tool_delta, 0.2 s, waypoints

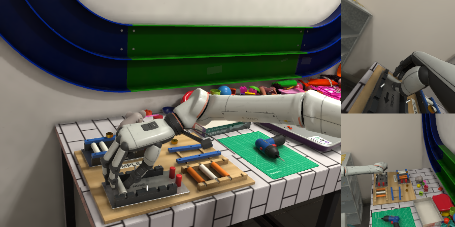R -98 485 717, -37 93 -8, -85 -37 -38, 19, tips 21 46 177, 34 86 179, 8 86 178, -15 61 80, -31 60 72. Camera 539, 2 37 93, 100 -7 0

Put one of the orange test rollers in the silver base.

R497501468500500500501t500500500i500500500m500500500r500499505l500498506
